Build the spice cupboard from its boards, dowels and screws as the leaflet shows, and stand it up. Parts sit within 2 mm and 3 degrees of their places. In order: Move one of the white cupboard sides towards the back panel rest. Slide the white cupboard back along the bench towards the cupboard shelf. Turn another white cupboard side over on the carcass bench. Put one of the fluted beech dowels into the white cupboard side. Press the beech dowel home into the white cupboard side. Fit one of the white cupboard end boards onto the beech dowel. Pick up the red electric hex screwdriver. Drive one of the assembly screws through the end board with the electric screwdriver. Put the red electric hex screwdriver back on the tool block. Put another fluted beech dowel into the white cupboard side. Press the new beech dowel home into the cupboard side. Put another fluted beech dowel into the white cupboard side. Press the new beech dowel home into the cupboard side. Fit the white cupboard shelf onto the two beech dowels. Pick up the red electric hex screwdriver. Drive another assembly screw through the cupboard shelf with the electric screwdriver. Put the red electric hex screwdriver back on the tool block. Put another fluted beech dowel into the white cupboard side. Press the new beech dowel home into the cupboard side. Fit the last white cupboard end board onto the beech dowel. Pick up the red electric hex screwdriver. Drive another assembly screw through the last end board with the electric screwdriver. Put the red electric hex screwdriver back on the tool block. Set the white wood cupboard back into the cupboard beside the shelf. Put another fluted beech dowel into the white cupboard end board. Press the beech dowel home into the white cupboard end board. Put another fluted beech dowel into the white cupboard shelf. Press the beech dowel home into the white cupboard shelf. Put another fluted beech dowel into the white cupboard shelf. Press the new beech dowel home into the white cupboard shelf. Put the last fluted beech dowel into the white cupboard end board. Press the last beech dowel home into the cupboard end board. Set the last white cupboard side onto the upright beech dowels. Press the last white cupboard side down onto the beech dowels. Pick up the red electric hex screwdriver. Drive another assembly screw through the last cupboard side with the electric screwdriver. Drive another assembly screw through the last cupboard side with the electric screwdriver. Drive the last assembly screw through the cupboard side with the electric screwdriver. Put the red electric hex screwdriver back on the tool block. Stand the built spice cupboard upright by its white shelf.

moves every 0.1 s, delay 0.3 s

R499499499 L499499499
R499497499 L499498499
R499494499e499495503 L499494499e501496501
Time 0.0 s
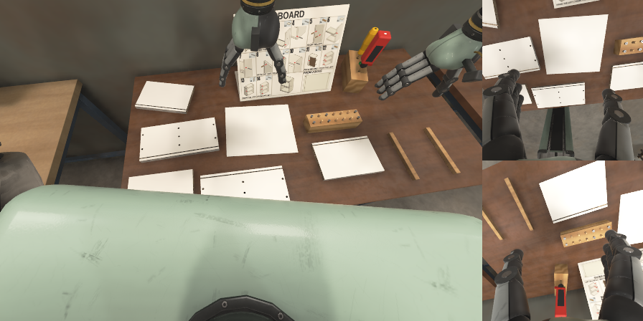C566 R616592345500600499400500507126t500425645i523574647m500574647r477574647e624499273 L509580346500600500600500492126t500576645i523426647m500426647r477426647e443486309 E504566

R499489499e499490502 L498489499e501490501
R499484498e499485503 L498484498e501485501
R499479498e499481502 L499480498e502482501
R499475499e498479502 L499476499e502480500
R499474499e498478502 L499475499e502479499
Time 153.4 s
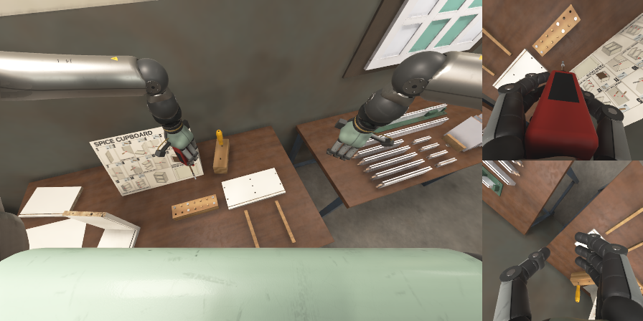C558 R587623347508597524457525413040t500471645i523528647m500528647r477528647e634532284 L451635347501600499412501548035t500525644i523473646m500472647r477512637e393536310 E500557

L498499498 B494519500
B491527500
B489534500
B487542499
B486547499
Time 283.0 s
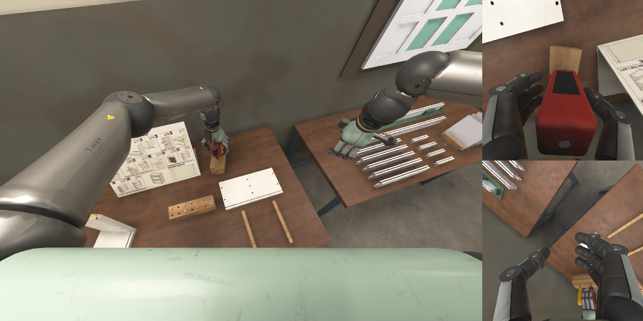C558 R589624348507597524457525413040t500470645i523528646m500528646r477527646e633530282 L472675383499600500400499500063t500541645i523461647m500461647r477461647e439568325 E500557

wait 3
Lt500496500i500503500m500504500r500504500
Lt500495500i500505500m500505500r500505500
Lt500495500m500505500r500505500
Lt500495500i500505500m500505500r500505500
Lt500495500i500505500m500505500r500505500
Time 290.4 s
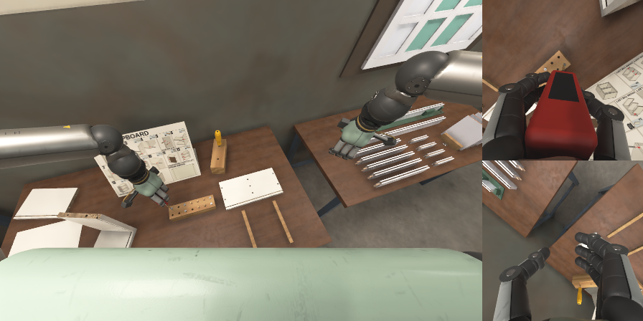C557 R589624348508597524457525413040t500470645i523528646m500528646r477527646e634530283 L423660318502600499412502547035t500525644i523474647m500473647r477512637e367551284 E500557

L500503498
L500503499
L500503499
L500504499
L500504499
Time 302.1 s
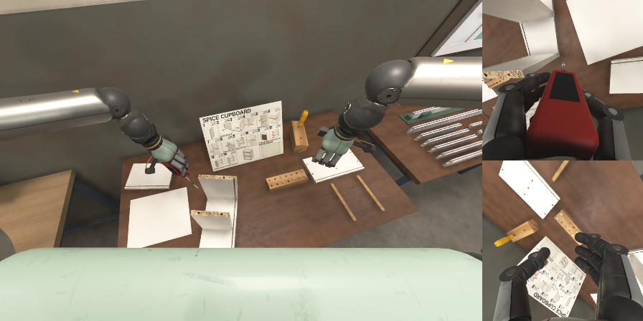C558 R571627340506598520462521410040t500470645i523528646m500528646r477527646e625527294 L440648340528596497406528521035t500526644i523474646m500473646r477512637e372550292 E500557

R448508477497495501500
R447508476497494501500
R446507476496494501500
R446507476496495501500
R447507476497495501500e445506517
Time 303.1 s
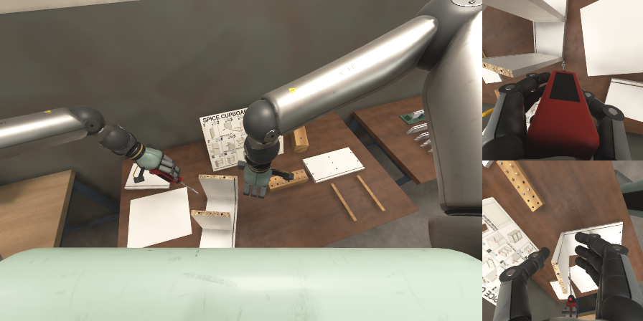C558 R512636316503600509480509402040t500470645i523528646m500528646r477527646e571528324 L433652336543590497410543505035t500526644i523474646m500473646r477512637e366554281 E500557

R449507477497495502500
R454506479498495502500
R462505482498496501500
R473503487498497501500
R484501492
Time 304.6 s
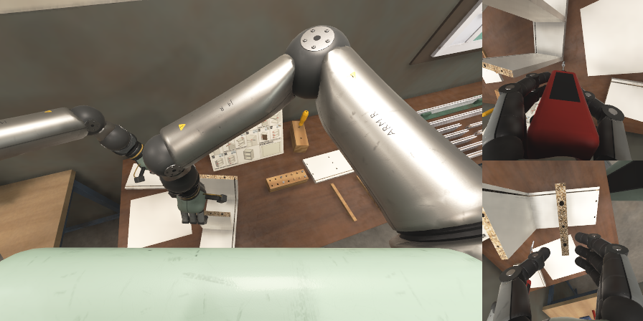C558 R469642298500600500495500400040t500470645i523528646m500528646r477527646e531538321 L434652337543590497410543505035t500526644i523474646m500473646r477512637e367554281 E500557

hold
hold
R500507498
R498515497 L501498498
R498522496501500499500
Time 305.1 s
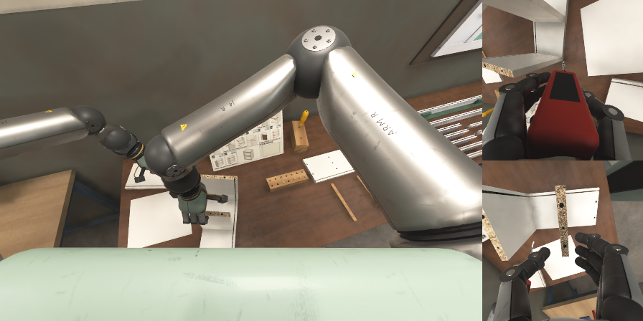C558 R469642298500600500495500400040t500470645i523528646m500528646r477527646e531538321 L434652337543590497410543505035t500526644i523474646m500473646r477512637e366554281 E500557

R499526497
R500530498e495527500
R501531499e500532500 Le501498502
R502531499e499531499
R502529499e501534498
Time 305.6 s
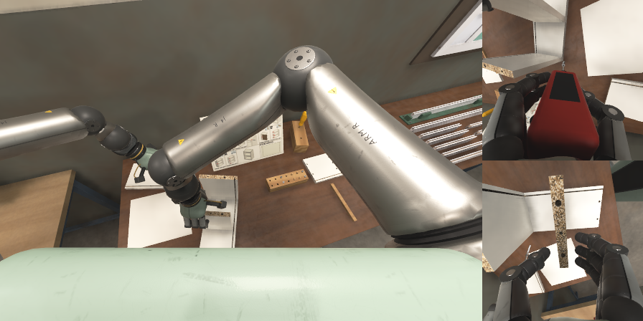C558 R468653297501600501495501400040t500470645i523528646m500528646r477527646e527544321 L434652336543590497410543505035t500526644i523474646m500473646r477512637e367554281 E500557

R501523499e502527498
R501517499
R501508499
hold
hold
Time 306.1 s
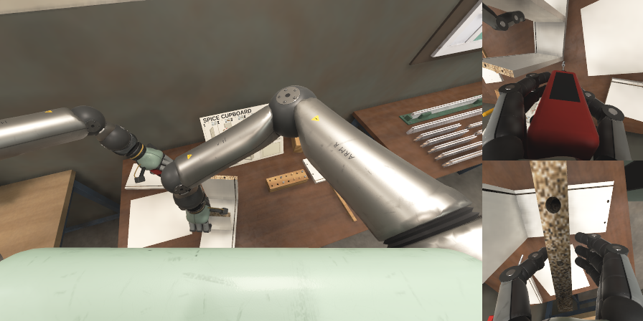C558 R468669297501600500495500400040t500470645i523528646m500528646r477527646e528561320 L434652336543590497410543505035t500526644i523474646m500473646r477512637e366554281 E500557

hold
Rt500503500i500497500m500497500r500498500
Rt500505500i500496500m500496500r500496500
Ri500496500m500496500
Rt500505500i500496500m500496500r500496500
Rt500505500i500496500m500496500r500496500
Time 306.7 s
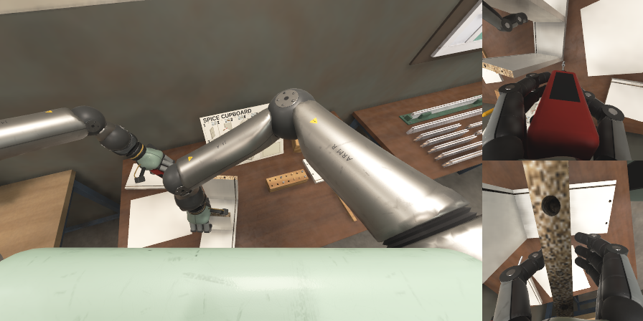C558 R468670297501600501495501400038t500471645i523527646m500527646r477527646e527562320 L434652336543590497410543505035t500526644i523474646m500473646r477512637e367554281 E500557

Rt500505500i500496500m500496500
Rt500505500i500496500m500496500r500496500
Rt500505500i500496500m500496500
Rt500505500i500496500m500496500r500496500 Lt500464484i500528488
Rt500505500i500496500m500496500
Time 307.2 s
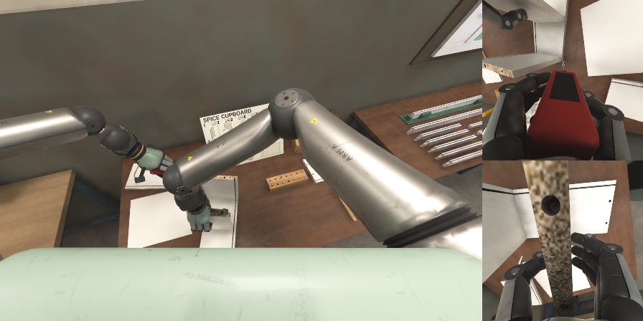C558 R468670297501600501495501400025t500478645i523521646m500521646r477521646e527562320 L434652336543590497410543505035t500526644i523474646m500473646r477512637e367554281 E500557

Rt500505500i500496500m500496500r500496500
Rt500505500i500496500m500496500
Rt500499500i500501500m500501500r500496500
Rt500501500i500499500m500499500r500501501
R501500499t500516493i500492497m500492497r500493498
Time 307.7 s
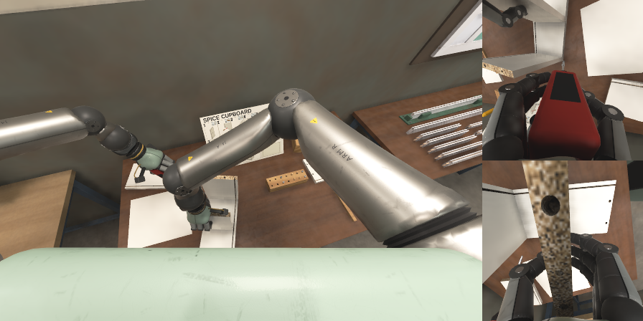C558 R468670297501600501495501400014t500484645i523516647m500516646r477517646e527562320 L434652336543590497410543505035t500526645i523475646m500473646r477512637e367554281 E500557

Rt500531482i500483493m500483493r500485493
Rt500538473i500477490m500478490r500478490
Rm500478490
Rm500478490
Rt500536475i500478490
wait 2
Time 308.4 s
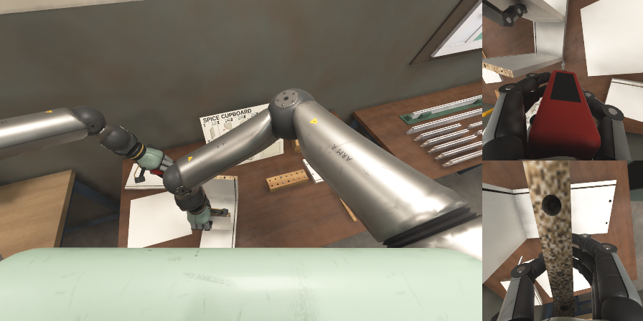C558 R468670297501600500495500400009t500488644i523515646m500515646r477515646e527562320 L434652336543590497410543505035t500526645i523475646m500473646r477512637e367554281 E500557

R512493498501500507500
R524488498501500514500
R536484498502500519500
R542483498502500521500
R544486498502500522500
R542490497501500522500e600506489
R542494496501500521500e601507476
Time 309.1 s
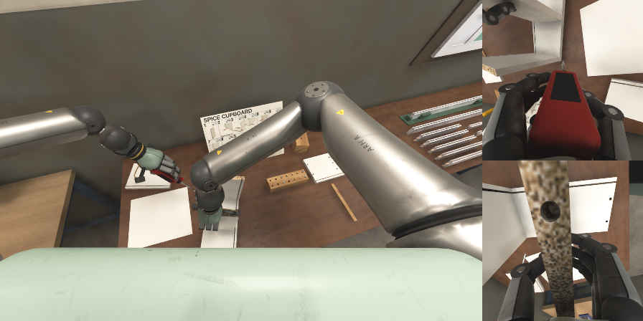C558 R476666296483599501495500400009t500488644i523514646m500515646r477515646e548561326 L434652336543590497410543505035t500526645i523475646m500473646r477512637e367554281 E500557

R540497496502500520500e598514461
R541501496502500521500r500478489e595519445 L504498494
R543504496502500522500e586518433 L513498486500500499500
R545508496502500523500e572519425 L520498478500500497500
R544512496502501523500e555518427 L523498472500500497500
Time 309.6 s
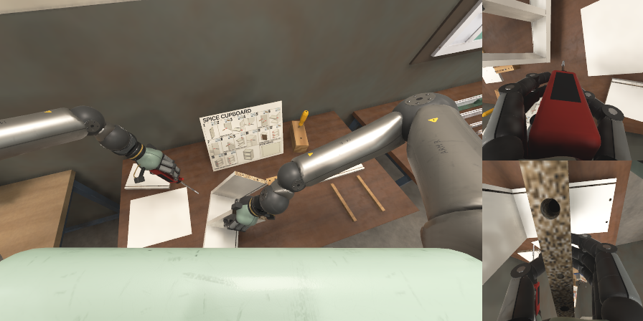C558 R496662295447585502495499400009t500488644i523514646m500515646r477515646e599565317 L433652336543590497410543505035t500526645i523475646m500473646r477512637e366554280 E500557

R542516496503501523500e536516439 L524498471500500497500
R540519496503500523500e521517452 L525498471499500496500
R538522497502500523500e508520469 L525498472499500496500
R535524499502500523500e497526484 L525499472500500496500
R533527499502500522500 L525499471500500497500
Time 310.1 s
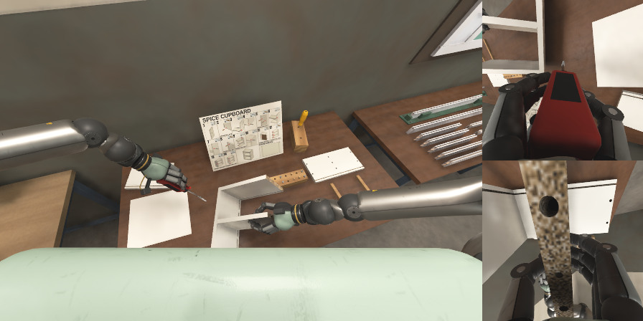C557 R517666294417555505494500400009t500488644i523514646m500515646r477514646e633575282 L443652325546589497412546505035t500526645i523475646m500473646r477512637e363555277 E500557

R530529498502501522500 L525498471500500497500
R524528497502501520500 L525498471500500496500
R517524496501500515500 L525498471500501496500
R509515496501500508500 L521498474500501497500
R502505498501501503500 L515499480499500497500
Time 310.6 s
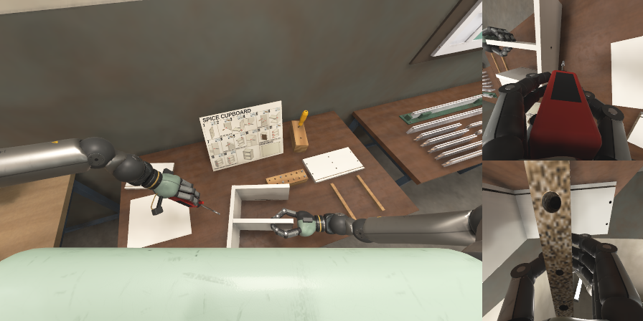C557 R535679294401515506494500400009t500488644i523515646m500515646r477514645e630591271 L457652310552585497415552505035t500526645i523475646m500473646r477512637e363558275 E500557

R501503498 L509499488
hold
hold
hold
hold
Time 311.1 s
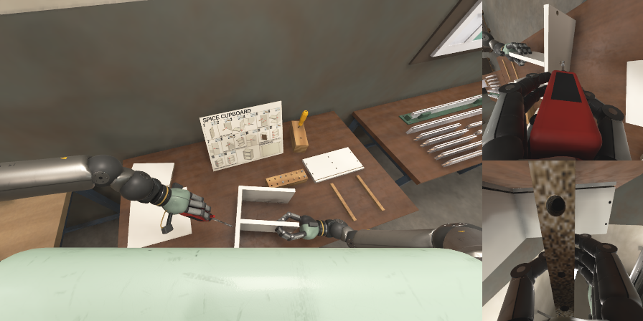C557 R540685293400500506494501400009t500488644i523515646m500514646r477514645e623605266 L468652299557582496418557505035t500526645i523475646m500474646r477512637e364561276 E500557

hold
hold
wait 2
L500502501501500498500
L500505503501500496500
L500506504501500495500
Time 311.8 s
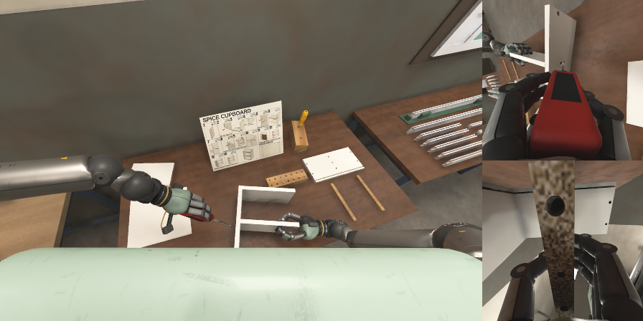C557 R540685293400500506494501400009t500488644i523515646m500515646r477514645e623605266 L468652299557582496418557505035t500526645i523475646m500474646r477512637e364561276 E500557

L500505504501500495500
L500505502500500496500
L500506499500500497500
L499505499500500497500
L499504499500500497500
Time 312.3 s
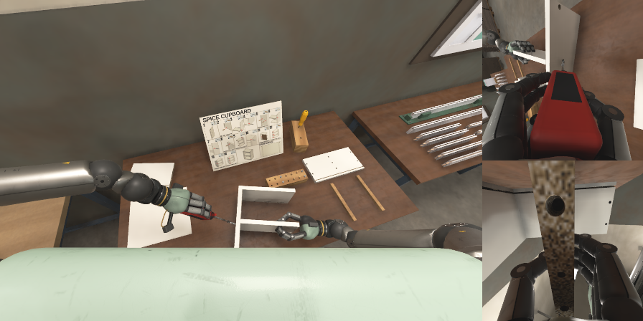C557 R540685293400500506494501400009t500488644i523515646m500515646r477514645e623605266 L468655301563578497422563506035t500526645i523475646m500474646r477512637e363562274 E500557

L500504499500500498500
L499504499500499498500
L495508499499500494500
L490513499499500491500e498502494
Rt500535476r500479490 L489516499500500489500
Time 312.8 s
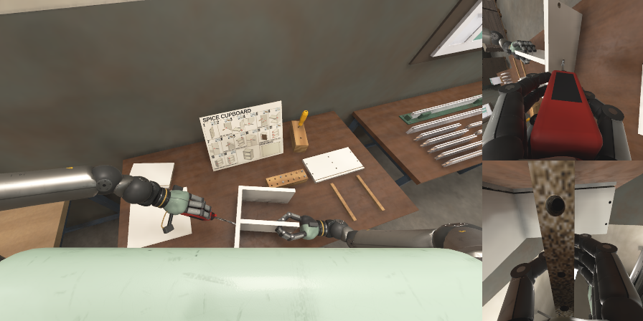C557 R540685293400500506494501400009t500488644i523515646m500515646r477514645e623605266 L468658302567574497426567506035t500526645i523475646m500474646r477512637e363564273 E500557

L490516500500500489500
L491517499499500489500
L492517499499500489500
L492517499500500488500
L494517499500500488500t500462483i500526490
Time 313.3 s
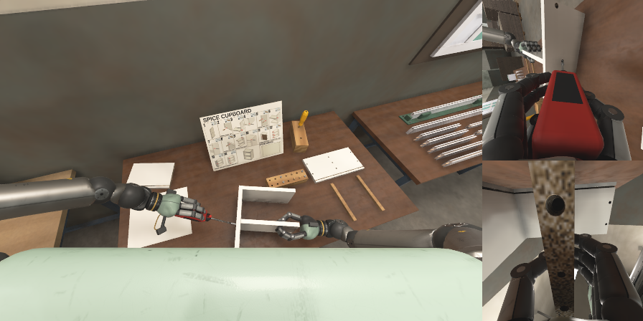C557 R541685293400500506494501400009t500488644i523515646m500514646r477514645e624605266 L462665302579561496439579505035t500527645i523475645m500474646r477512637e362566269 E500557

L495517499500499489500
L496517498500499489500
L496518497500499489500
L497518497500499488500
L498518497500498488500
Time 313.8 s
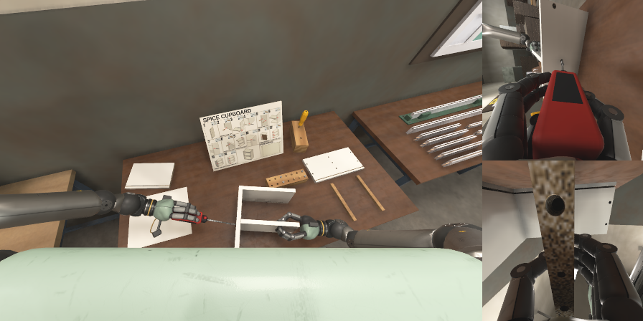C557 R541685293400500506494501400009t500488644i523515646m500515646r477514645e624605265 L456674302591542496458591504035t500527645i523475645m500474646r477512637e365573271 E500557

L499518496500498489500
L501518495500498489500
L502518495500498488500
L503518494500497489500
L504518494500496490500
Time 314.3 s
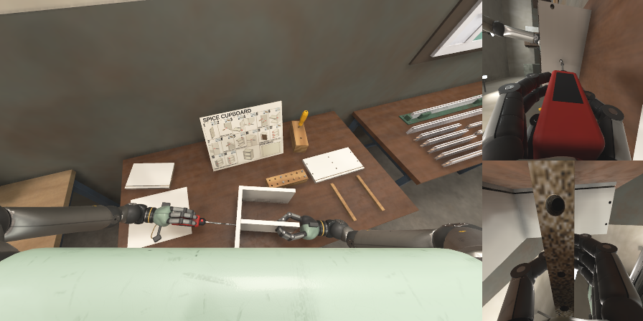C557 R541685293400500506494501400009t500488644i523515646m500514646r477514645e624605265 L453685301598520498480598503035t500527645i523475645m500474646r477512637e373592271 E500557

L505518494499496489500
L506516494499496490500
L506510495
L503503498500499499500
L501500500
